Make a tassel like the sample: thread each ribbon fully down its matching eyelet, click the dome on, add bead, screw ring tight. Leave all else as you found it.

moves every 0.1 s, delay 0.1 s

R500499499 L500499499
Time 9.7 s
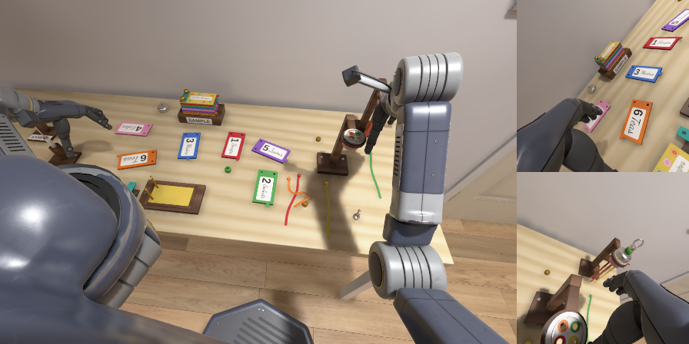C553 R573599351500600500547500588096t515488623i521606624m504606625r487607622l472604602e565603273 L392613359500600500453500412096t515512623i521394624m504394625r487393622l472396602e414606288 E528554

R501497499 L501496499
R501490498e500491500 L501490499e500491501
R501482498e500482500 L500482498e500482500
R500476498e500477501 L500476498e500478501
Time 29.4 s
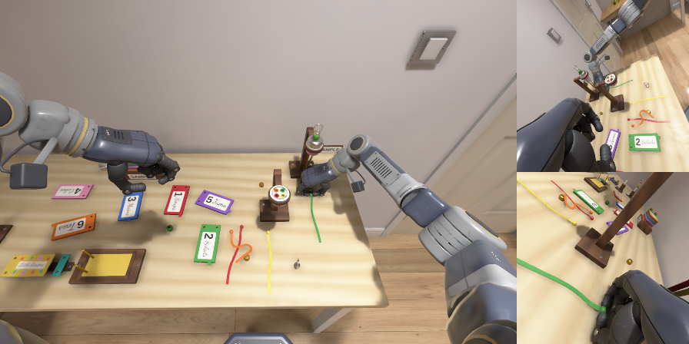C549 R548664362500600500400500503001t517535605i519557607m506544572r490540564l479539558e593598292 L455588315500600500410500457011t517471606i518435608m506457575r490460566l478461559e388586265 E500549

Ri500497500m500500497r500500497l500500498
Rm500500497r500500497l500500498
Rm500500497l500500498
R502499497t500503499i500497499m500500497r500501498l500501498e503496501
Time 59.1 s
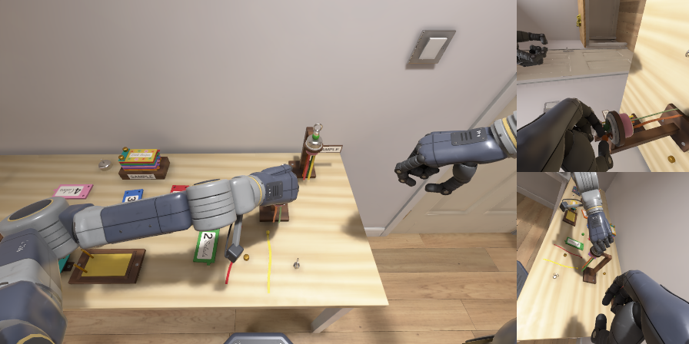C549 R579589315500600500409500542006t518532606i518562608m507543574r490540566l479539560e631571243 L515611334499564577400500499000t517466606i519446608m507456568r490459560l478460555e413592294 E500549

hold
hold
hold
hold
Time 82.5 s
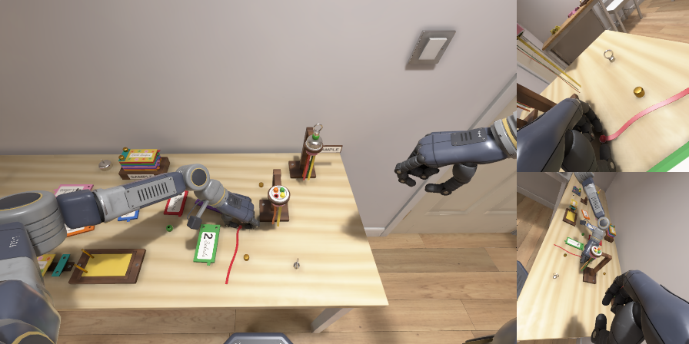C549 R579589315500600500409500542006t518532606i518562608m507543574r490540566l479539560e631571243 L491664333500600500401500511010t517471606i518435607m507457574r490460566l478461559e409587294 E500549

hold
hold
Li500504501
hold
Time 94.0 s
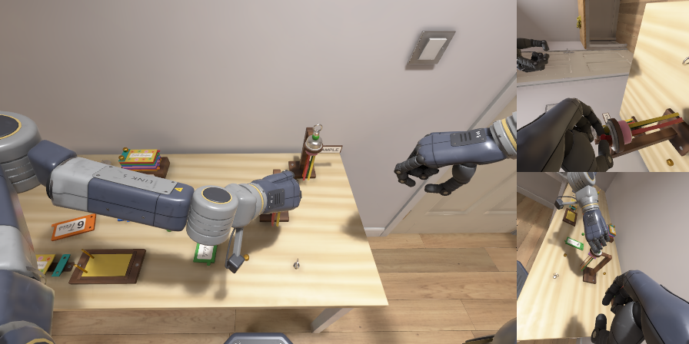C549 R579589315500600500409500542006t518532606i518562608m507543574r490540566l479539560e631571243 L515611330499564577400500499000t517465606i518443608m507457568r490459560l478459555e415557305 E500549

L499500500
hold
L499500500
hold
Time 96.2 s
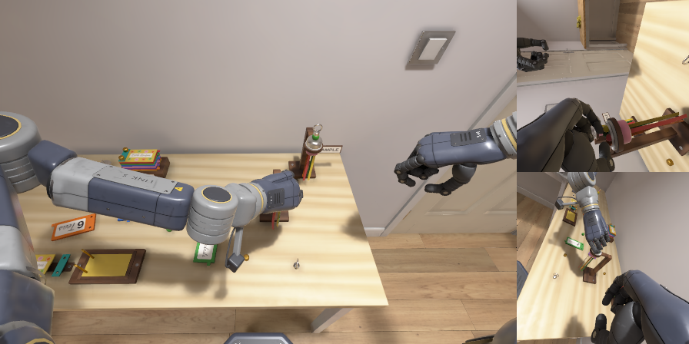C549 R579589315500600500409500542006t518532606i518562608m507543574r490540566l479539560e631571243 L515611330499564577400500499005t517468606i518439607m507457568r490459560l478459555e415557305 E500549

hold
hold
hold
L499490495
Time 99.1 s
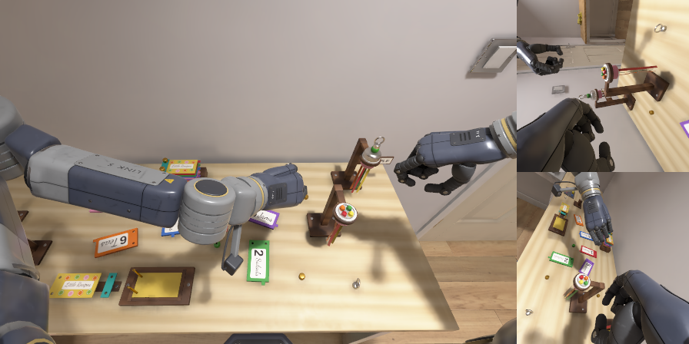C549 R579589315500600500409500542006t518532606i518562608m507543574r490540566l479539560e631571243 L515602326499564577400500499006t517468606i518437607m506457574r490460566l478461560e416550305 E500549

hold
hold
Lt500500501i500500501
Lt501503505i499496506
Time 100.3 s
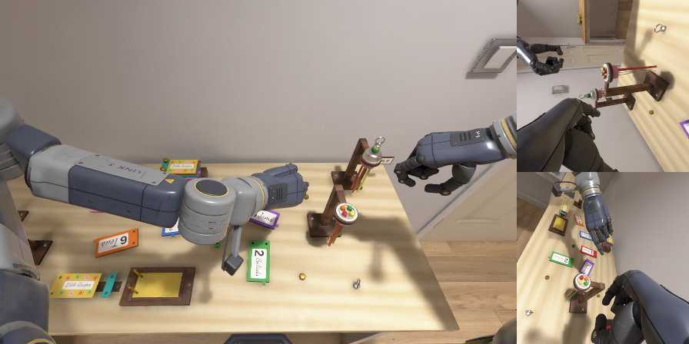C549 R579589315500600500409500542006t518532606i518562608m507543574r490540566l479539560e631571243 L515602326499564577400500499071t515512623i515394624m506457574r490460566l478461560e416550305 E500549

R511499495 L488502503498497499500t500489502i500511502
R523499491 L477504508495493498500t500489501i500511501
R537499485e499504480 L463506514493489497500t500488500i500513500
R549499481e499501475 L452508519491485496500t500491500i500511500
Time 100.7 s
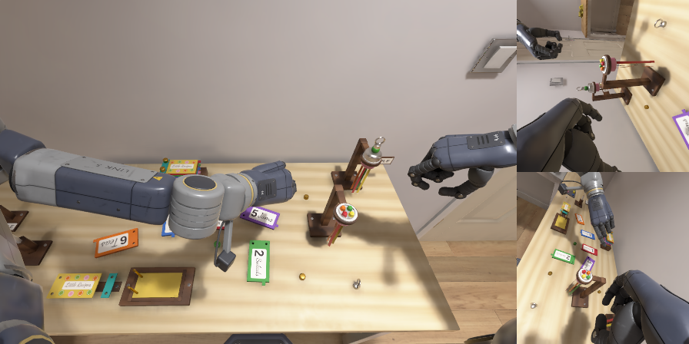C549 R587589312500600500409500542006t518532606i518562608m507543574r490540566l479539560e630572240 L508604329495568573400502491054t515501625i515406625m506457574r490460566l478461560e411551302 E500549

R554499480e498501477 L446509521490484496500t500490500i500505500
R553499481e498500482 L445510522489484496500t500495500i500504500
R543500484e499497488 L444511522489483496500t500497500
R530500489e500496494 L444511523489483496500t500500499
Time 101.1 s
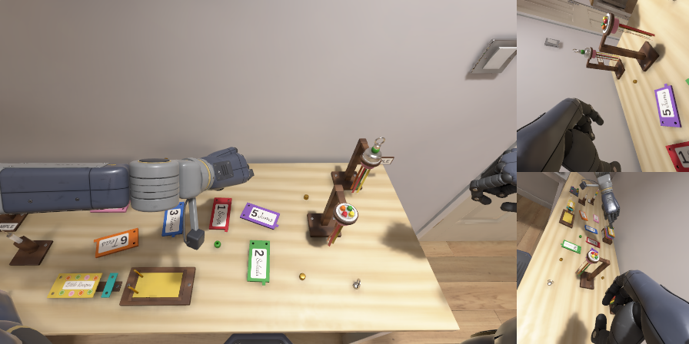C549 R610589304499600500409499542006t518532606i518562608m507543574r490540566l479539560e630573230 L484609338483579559406505467040t515491625i515415625m506457574r490460566l478461560e395549288 E500549

R515499494 L444510523489483496500t500495500i500506500m500500498r500500498l501500498
L445510523489483495500t500501500i500502500m500500501r501500500l501500500e486495476
L445512523490484495500t500499500i500499500r500500501e490500481
L446514524490484495500l500500501e493499487
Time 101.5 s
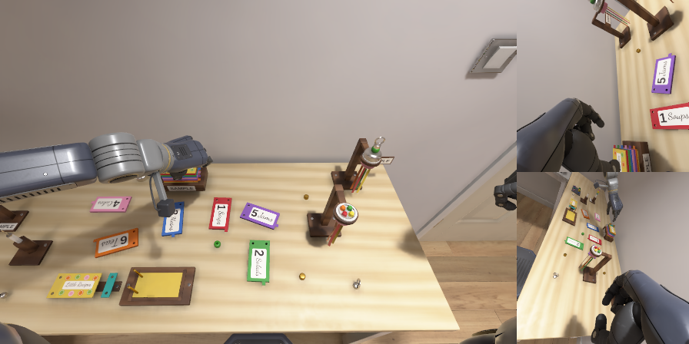C549 R616589302500600500409500542006t518532606i518562608m507543574r490540566l479539560e630572228 L459614348477589539418504443037t515490625i515419625m506457574r490460565l479461559e387545275 E500549

L447516525491483494500e496502493
L449519526492483492500
L451523528493483491500
L452525529493483491500t500501500
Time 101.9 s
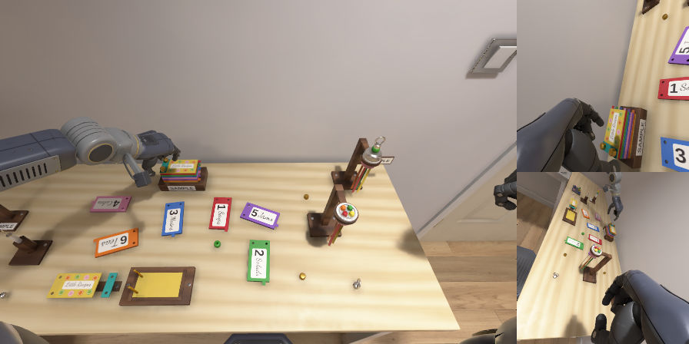C549 R616589302500600500409500542006t518532606i518562608m507543574r490540566l479539560e630572228 L436622359479596520436503423037t515489624i515417625m506457575r490460566l479461560e384547271 E500549

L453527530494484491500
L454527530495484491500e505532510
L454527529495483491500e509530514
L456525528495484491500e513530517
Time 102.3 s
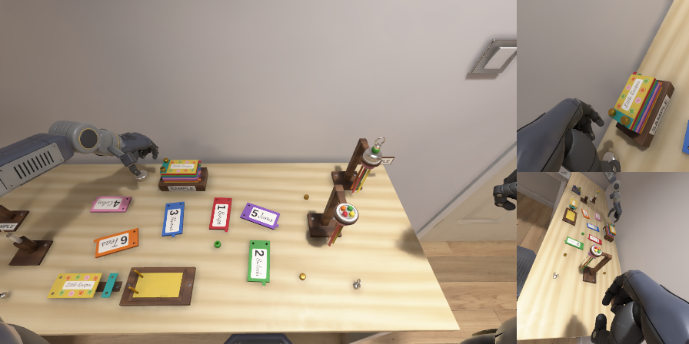C549 R616589302500600500409500542006t518532606i518562608m507543574r490540566l479539560e630572228 L416635372490599507458502409038t515490624i515417625m506457575r490460566l479461560e385561274 E500549

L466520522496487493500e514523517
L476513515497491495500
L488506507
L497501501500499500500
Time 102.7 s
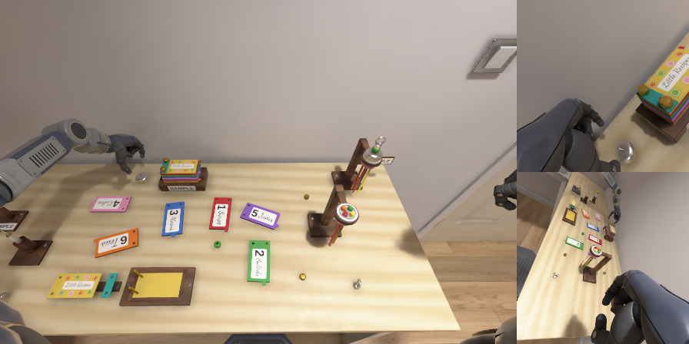C549 R616589302500600499409500542006t518532606i518562608m507543574r490540566l479539560e630572228 L402643381500600499474500404038t515490624i515417625m506457575r490460566l479461560e391571281 E500549

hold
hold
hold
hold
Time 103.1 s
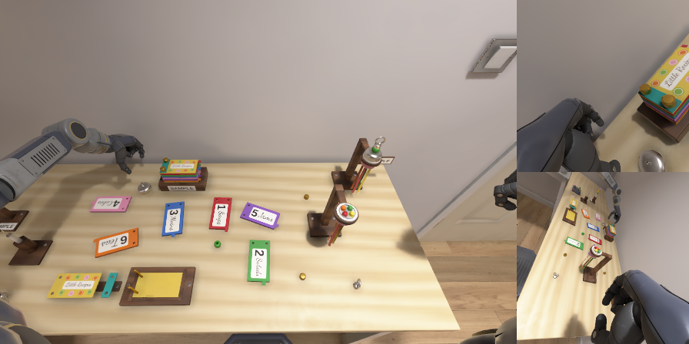C549 R616589302500600500409500542006t518532606i518562608m507543574r490540566l479539560e630572228 L402643381500600500474500403038t515490624i515417625m506457575r490460566l479461560e391572281 E500549

hold
L502499493500503500500
L505499485500508500500
L508500478501512500500
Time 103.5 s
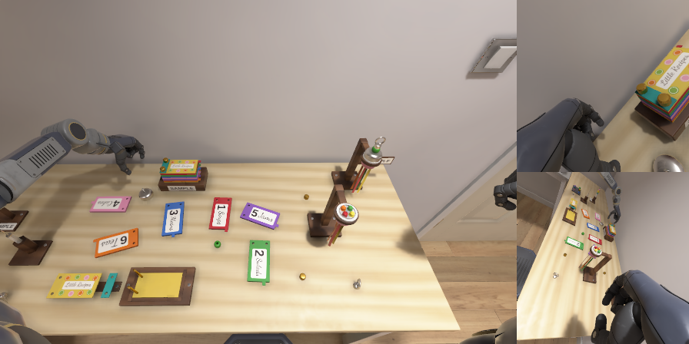C549 R616589302500600499409500542006t518532606i518562608m507543574r490540566l479539560e630572228 L403643379500600500471500404038t515490624i515417625m506457575r490460566l479461560e391572280 E500549

L510500474500514500500
L509499477500513500500
L507499483500510499500e496502492
L504500491
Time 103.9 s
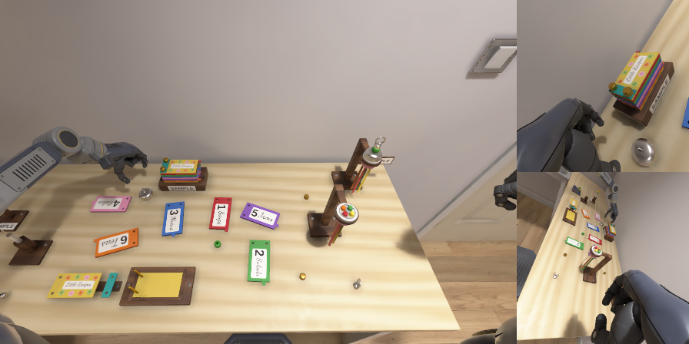C549 R616589302500600500409500542006t518532606i518562608m507543574r490540566l479539560e630572228 L407643370500600500453500412038t515490624i515417625m506457575r490460566l479461560e387574273 E500549

L501500497500502500500
hold
hold
L500499497500495500500
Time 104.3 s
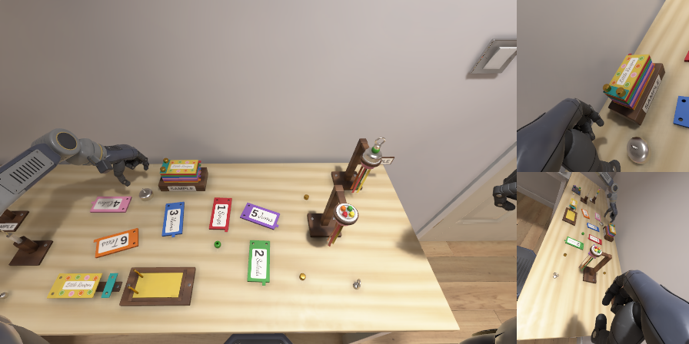C549 R616589302500600499409500542006t518532606i518562608m507543574r490540566l479539560e630572228 L408643368500600500450500414038t515490624i515417625m506457575r490460566l479461560e386575272 E500549

L501499495500489500500
L503499493500484500500
L504500491500479500500e494475497
L505499490500477500500
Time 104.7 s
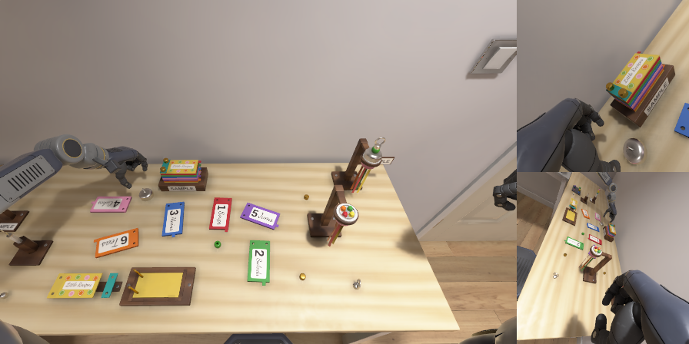C549 R616589302500600500409500542006t518532606i518562608m507543574r490540566l479539560e630572228 L409643366500600500467500406038t515490624i515417625m506457575r490460566l479461560e384571269 E500549

L505499489500478500500e498475501
L505499492500482499500e499491499
L503499495500487499500e500498500
L501500497500493500500e500497500
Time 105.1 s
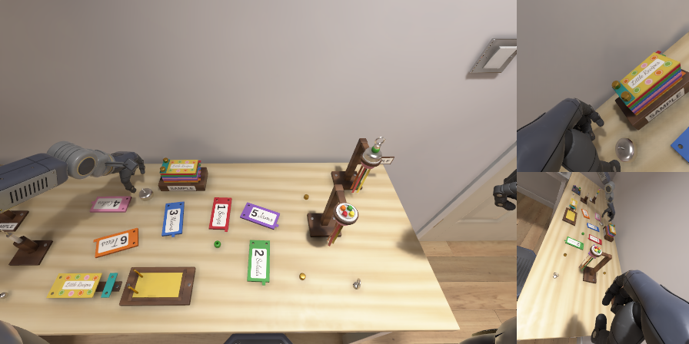C549 R616589302500600500409500542006t518532606i518562608m507543574r490540566l479539560e630572228 L410643363500600500496500400038t515490624i515417625m506457575r490460566l479461560e383561269 E500549

hold
hold
hold
L499508499
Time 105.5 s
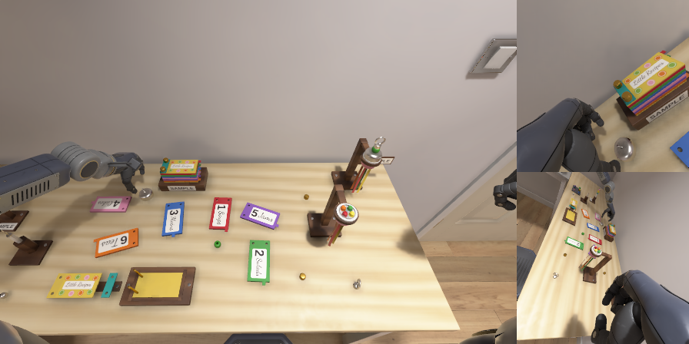C549 R616589302500600500409500542006t518532606i518562608m507543574r490540566l479539560e630572228 L411643362500600500500500400038t515490624i515417625m506457575r490460566l479461560e383560269 E500549

L499517498
L499521498
L499521499
L499519499
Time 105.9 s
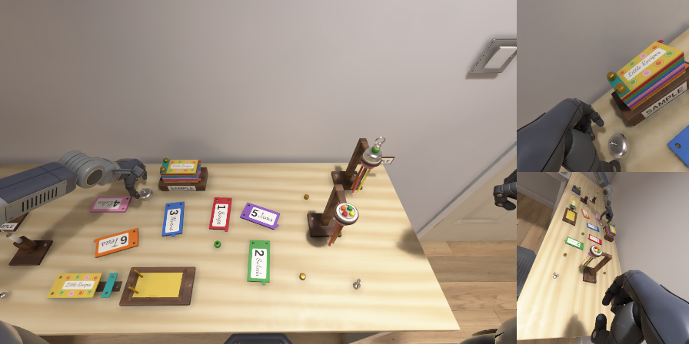C549 R616589302500600500409500542006t518532606i518562608m507543574r490540566l479539560e630572228 L410651362500600500500500400038t515490624i515417625m506457575r490460566l479461560e383565270 E500549

L500516499e503509504
L500514499e503507504
L500512499e503508503
L500508499
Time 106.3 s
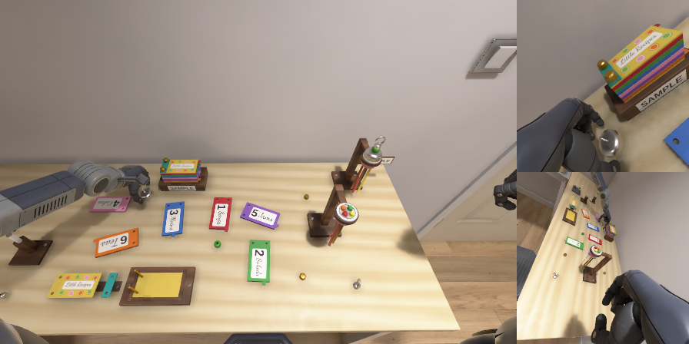C549 R616589302500600500409500542006t518532606i518562608m507543574r490540566l479539560e630572228 L410658362500600500500500400038t515490624i515417625m506457575r490460566l479461560e385569271 E500549

hold
hold
Lt500496500i500505500
Lt500495500
Li500505500
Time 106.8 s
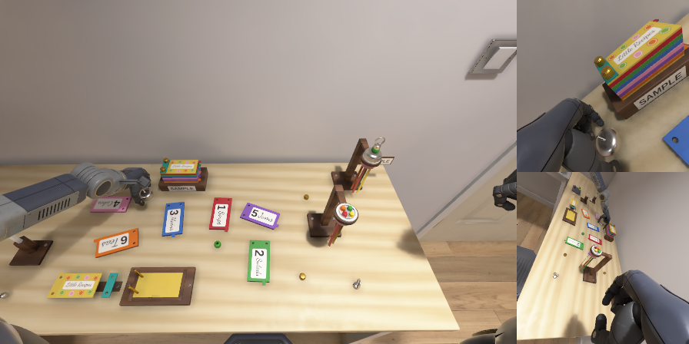C549 R616589302500600500409500542006t518532606i518562608m507543574r490540566l479539560e630572228 L410659362500600500500500400037t515489624i515417625m506457575r490460566l479461560e385571271 E500549

Lt500496500i500505500
Lt500496500i500505500
Li500505500
Lt500496500i500505500
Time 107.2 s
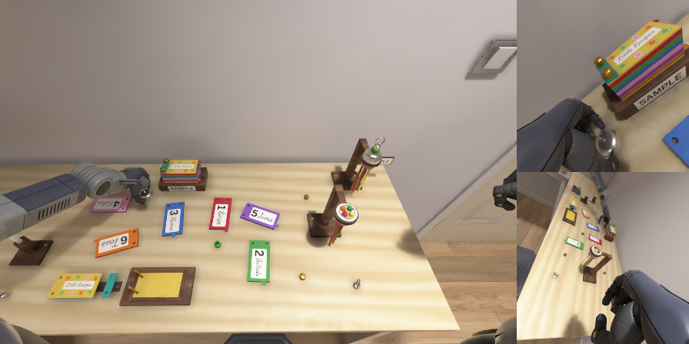C549 R616589302500600500409500542006t518532606i518562608m507543574r490540566l479539560e630572228 L410659362500600500500500400029t515484624i515423625m506457575r490460566l479461560e385571271 E500549

Lt500496500i500505500
Lt500496500i500505500
Lt500501500i500506500
Lt500491498i501510498m500500499r500500499l500500499
Lt501480496i502520495m500500497r500500497l500500497
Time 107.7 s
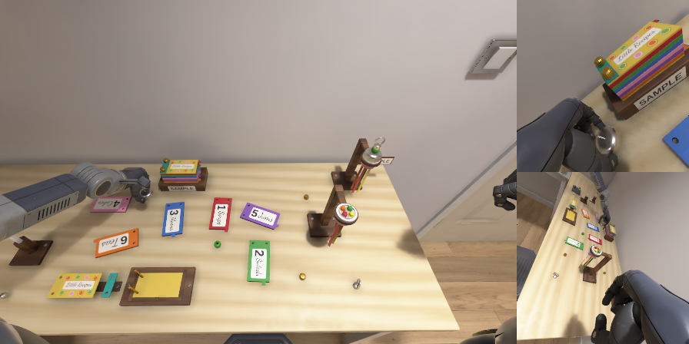C549 R616589302500600500409500542006t518532606i518562608m507543574r490540566l479539560e630572228 L410659362500600500500500400025t515481625i515426626m506457575r490460566l479461560e385571271 E500549

Lt502470491i504527491l501500497
Lt503472492m500500497r500500497
Lt503471491i504528491m500500497r500500497l501499497
Lt503472492m500500497
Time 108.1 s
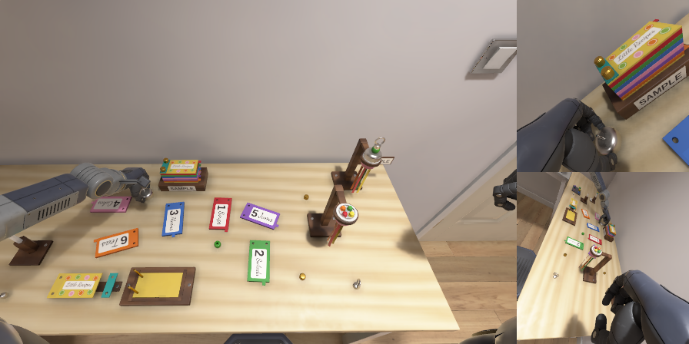C549 R616589302500600500409500542006t518532606i518562608m507543574r490540566l479539560e630572228 L410659362500600500500500400022t515479624i515428625m506457571r490460563l479461557e385571271 E500549

Lm501500497r500500497l500500498
L500498499m501500497r500499497l500500498
L499489499
L500478499t502471491m500500497r500499497l500499498
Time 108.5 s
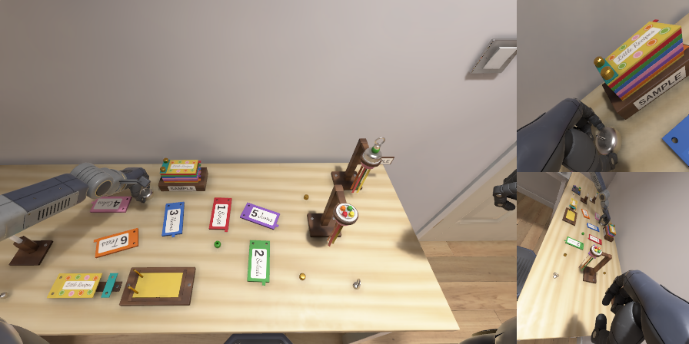C549 R616589302500600500409500542006t518532606i518562608m507543574r490540566l479539560e630572228 L410659362500600500500500400022t516479624i514428625m507457567r490460559l479460554e385571271 E500549

L505468498500501500500e496479498
L513462495500503500500e496474497
L528467489500507500500m500499498r500499499l500499499e497477497
L542476483500511500500e499483500
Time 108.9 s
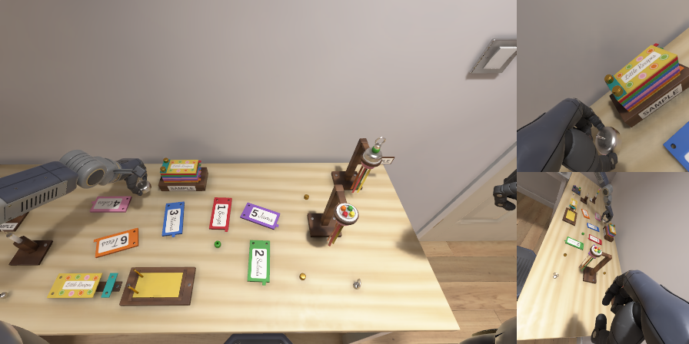C549 R616589302500600499409500542006t518532606i518562608m507543574r490540566l479539560e630572228 L413647361500600500498500400022t516479624i514428625m507457564r490459557l478459552e383563269 E500549

L549480481500513499500e502489503
L550479482500513499500e503488506
L551480481500513500500
L550480481500513500500
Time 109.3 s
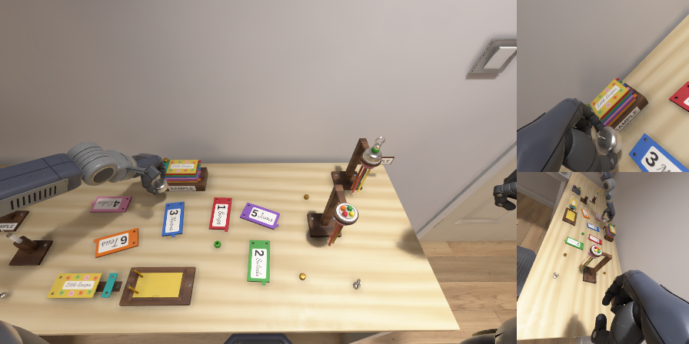C549 R616589302500600499409500542006t518532606i518562608m507543574r490540566l479539560e630572228 L434636354500600500480500402022t516479624i514428625m507456563r490458556l478458551e383556270 E500549

L550480481500512500500e508490514
L550480481500512500500t501472491m500499500r499499499e511488518
L550480481499513499500e513489520
L550479481499513499500e514490521
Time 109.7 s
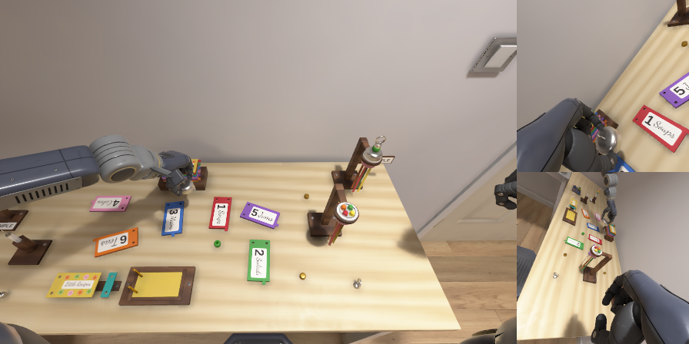C549 R616588302500600499409500542006t518532606i518562608m507543574r490540566l479539560e630571228 L456627345499600501461500408022t516479624i514428625m507456563r490458556l478458551e386550276 E500549

L549480480500513500500e517491523
L549481480500513500500e519491524
L549480481500513499500e521491524
L550480481500512499500e526492526
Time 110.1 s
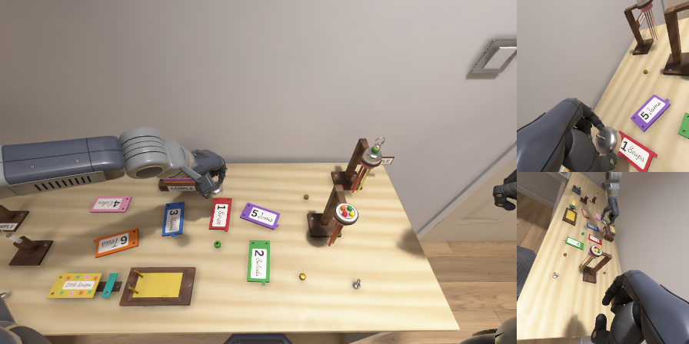C549 R616589302500600500409500542006t518532606i518562608m507543574r490540566l479539560e630572228 L479619337499600500443500418023t515479624i514428625m507455563r489457556l478458551e394547286 E500549

L550481482500512500500e529492527
L551483483500513500500e532494527
L552485484500513499500e536496526
L552488485500513499500e540498525
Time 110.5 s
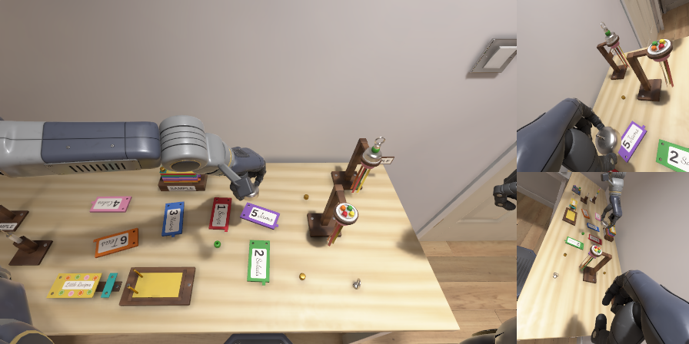C549 R616589302500600499409500542006t518532606i518562608m507543574r490540566l479539560e630572228 L502610330500600500428500430023t515479624i514428625m507455563r489457556l478458551e407543298 E500549

L553489486500513500500e543500524
L554490487500513500500e546503522
L553491487500512499500e547502517
L553492486500512499500e547504514
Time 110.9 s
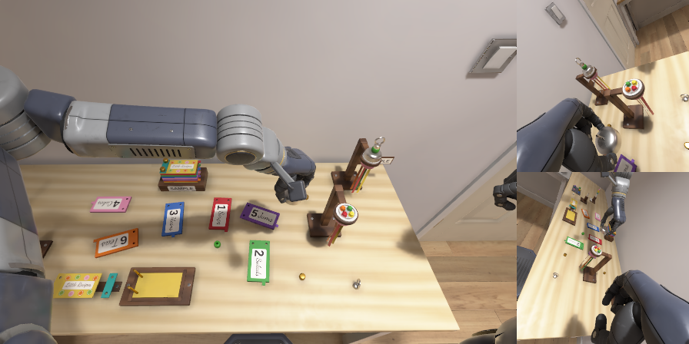C549 R616589302500600499409500542006t518532606i518562608m507543574r490540566l479539560e629572228 L526606324499600500416499446023t515479624i514428625m507455563r489457556l478458551e426543308 E500549

L551492487500512499500e546507511
L546493489500511499500e542507507
L531500492501507499500e530505503
L515507495501504500500
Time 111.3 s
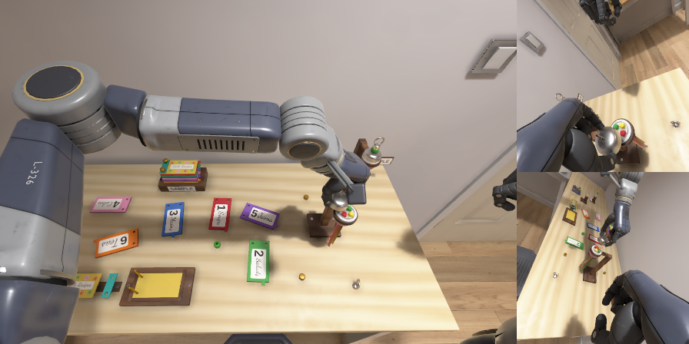C549 R616589302500600499409500542006t518532606i518562608m507543574r490540566l479539560e629572228 L549603318500600499407499462023t515479624i514428625m507455563r489457556l478458551e446545313 E500549

L504506498
L499501499500500499500
hold
hold
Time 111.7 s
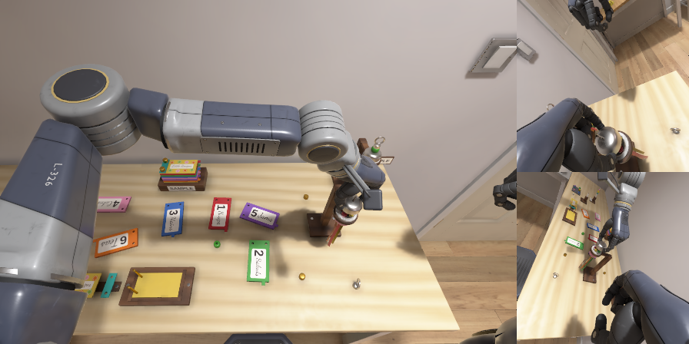C549 R616589302500600500409500542006t518532606i518562608m507543574r490540566l479539560e629572228 L553605317500600500406500466023t515479624i514428625m507455563r489457556l478458551e450546313 E500549

L499504498
L498509498
L498510498
L498508499
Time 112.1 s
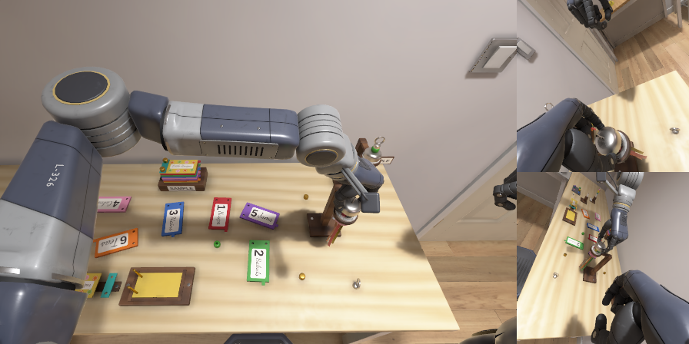C549 R616589302500600500409500542006t518532606i518562608m507543574r490540566l479539560e629572228 L553607317500600500406500466023t515479624i514428625m507455563r489457556l478458551e450547314 E500549

L499507499t501472492
L499506499
L499504499
hold
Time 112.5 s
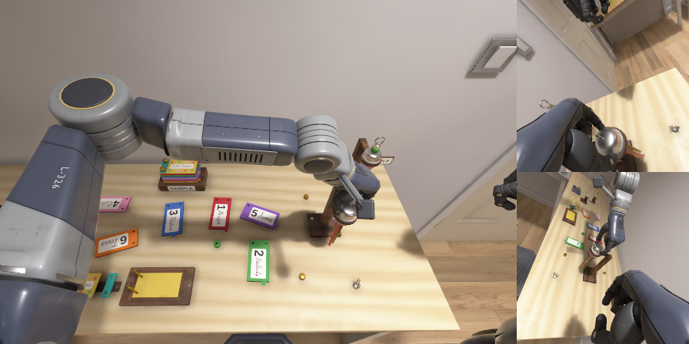C549 R616589302500600500409500542006t518532606i518562608m507543574r490540566l479539560e629572228 L553610317500600500406500465023t514479624i514428625m507455563r489457556l478458551e450549314 E500549

hold
hold
hold
Lt502473493i505527492
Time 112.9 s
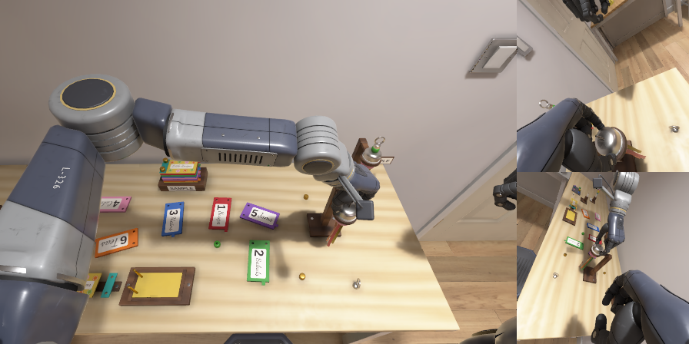C549 R616589302500600500409500542006t518532606i518562608m507543574r490540566l479539560e629572228 L553610317500600500406500465023t514479624i514428625m507455563r489457556l478458551e450549314 E500549

Lt501487497i502513497
Lt500501500i499500500
Lt500502500i498498500
Lt500502500i499497500
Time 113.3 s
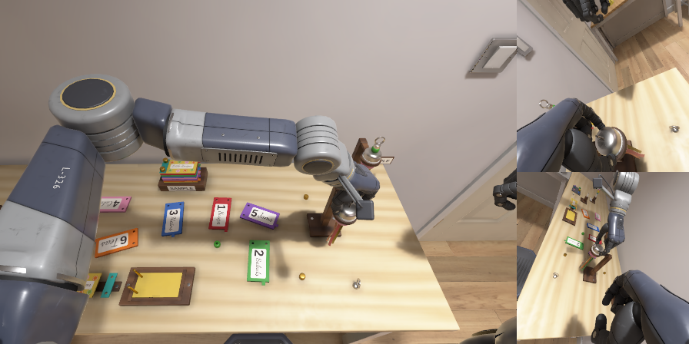C549 R616589302500600500409500542006t518532606i518562608m507543574r490540566l479539560e629572228 L553610317500600500406500465024t514480624i515427625m507455563r489457556l478458551e450549314 E500549

Lt500503500i500497500
Lt501506500i501495500m500501503r500501502l500501502
Lt501504500i501497500m500501506r500501504l501502503
Li501498500m500500506r501503505l501502505
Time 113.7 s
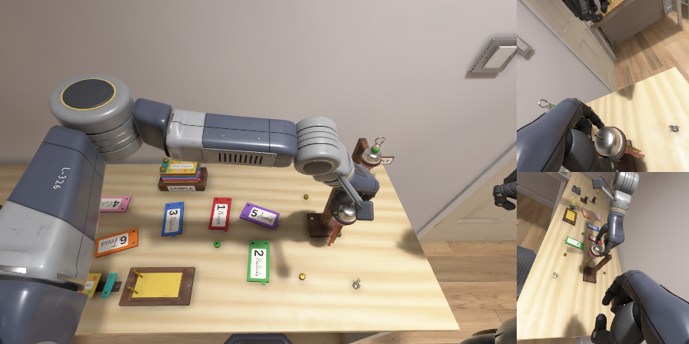C549 R616589302500600499409500542006t518532606i518562608m507543574r490540566l479539560e629572228 L553611317500600500406500465030t514484624i514423625m507455564r489458556l478459551e450549314 E500549

Lt501500500m499500506r500501506
Lm499501505r500500504
Lm500501504r500499503l500500502
Lr500500502
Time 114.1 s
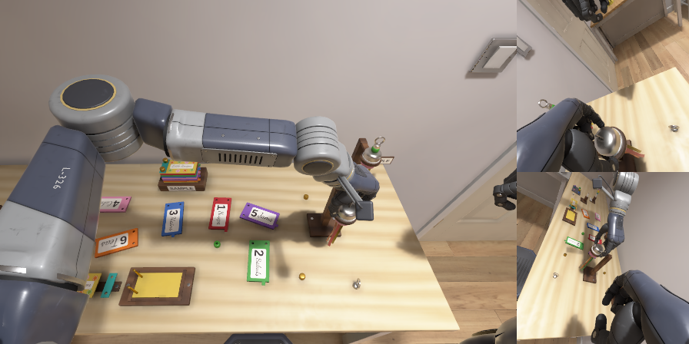C549 R616589302500600500409500542006t518532606i518562608m507543574r490540566l479539560e629572228 L553611317500600500406500466033t515486624i515421625m506456572r490460563l478461556e450549314 E500549

Lr500500502l500500502
Lm500500501
Lr500500501l501500501
L499495499l501500501
L499489499t500499500i500501500
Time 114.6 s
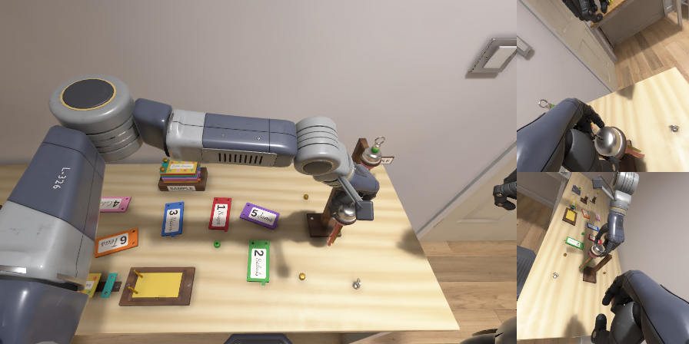C549 R616589302500600500409500542006t518532606i518562608m507543574r490540566l479539560e629572228 L553610317500600500406500466032t515486624i515421625m506457574r490459566l479461559e450549314 E500549

L500486499t500491500i500509500
L500485499t500488500i500512500e501492499
L500490499t500489500i500512500e502493499
L500495499t500490500i500510500
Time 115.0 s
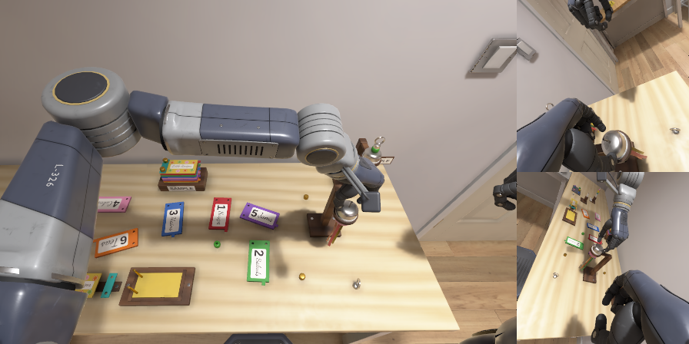C549 R616589302500600500409500542006t518532606i518562608m507543574r490540566l479539560e629572228 L553605317500600500406500465019t515477624i515430625m506457574r490459566l479461559e450547314 E500549

Lt500492500i500505500
Lt500498500i500504500
Lt500497500
Lt500495499i501508498m500500499
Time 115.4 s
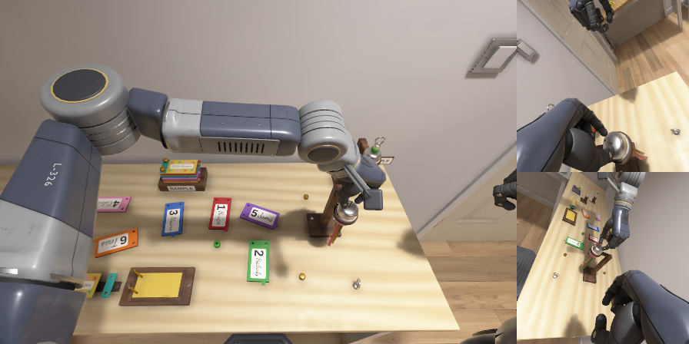C549 R616589302500600500409500542006t518532606i518562608m507543574r490540566l479539560e629572228 L553604317500600500406500466008t515470624i515438626m506457574r490459566l479461559e450546313 E500549

Lt502481494i504520493m500500497r500500498l500500498
L499500499t501496499i501505499m500500499r500501500l500501500
Lt499505502i498492503m500500501r500500501l500500501
Lt499507502i497490502
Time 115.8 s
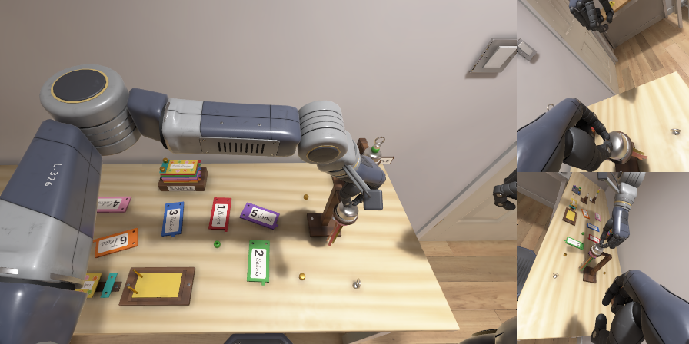C549 R616589302500600500409500542006t518532606i518562608m507543574r490540566l479539560e629572228 L553604317500600500406500466000t516463623i517446624m506457573r490460565l479461559e450546313 E500549

hold
Lt500501500i500498500
hold
hold
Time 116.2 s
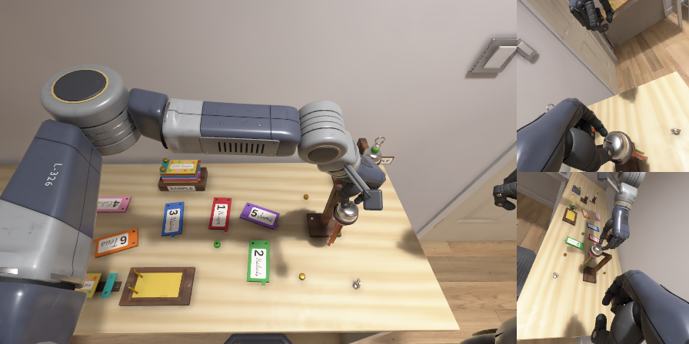C549 R616589302500600500409500542006t518532606i518562608m507543574r490540566l479539560e629572228 L553604317500600500406500466006t515468624i515438625m506457574r490459566l479461560e450546313 E500549

L499501499
L499504499
L499507499
L499507499
